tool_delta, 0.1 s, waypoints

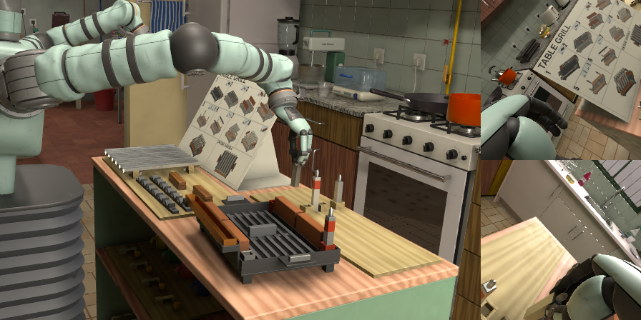R 138 320 1181, 1 100 0, 46 0 -89, 6, tips 12 30 104, 17 50 106, 3 48 104. L -255 223 1798, 0 100 -1, -100 0 -2, 40, tips 13 -13 104, 18 -65 105, 3 -66 105. Base. Camera 1340, 1 27 96, 100 -4 0

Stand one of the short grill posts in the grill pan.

R461537495499499506494t502510496i500491497m500500500 L500500500500500499501t500500500i500500500m500500500 B500501500
